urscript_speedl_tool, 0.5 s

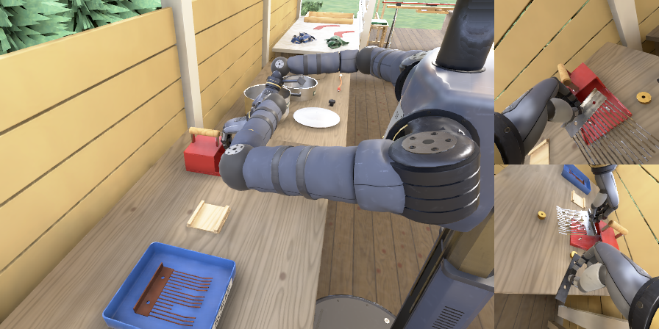R 74 548 1045, 0 100 0, -59 0 -80, 4, tips 16 33 125, 16 59 126, 7 45 63, -10 43 56, -22 42 51. L -44 534 870, -16 99 6, 91 17 -39, 0, tips 16 -43 124, 16 -55 125, 3 -51 124, -12 -47 119, -28 -52 109. Base. Camera 628, 0 57 82, 100 0 0

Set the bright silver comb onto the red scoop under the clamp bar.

speedl(in_tool([0.000, 0.000, 0.000, 0.00, 0.00, 0.00]), a=5) # right
rq_move(255) # right
set_thumb([0.000, 0.000, 0.000]) # right
set_index([0.000, 0.000, 0.000]) # right
set_middle([0.000, 0.000, 0.000]) # right
set_ring([0.000, 0.000, 0.000]) # right
set_little([0.000, 0.000, 0.000]) # right
speedl(in_tool([0.019, -0.011, 0.064, 0.00, 0.00, 0.00]), a=5) # left
rq_move(255) # left
set_thumb([-0.003, 0.003, 0.001]) # left
set_index([0.001, 0.004, -0.003]) # left
set_middle([0.000, -0.002, 0.000]) # left
set_ring([0.000, 0.001, -0.002]) # left
set_little([0.000, 0.000, 0.000]) # left
set_base([0.000, 0.000, 0.000])
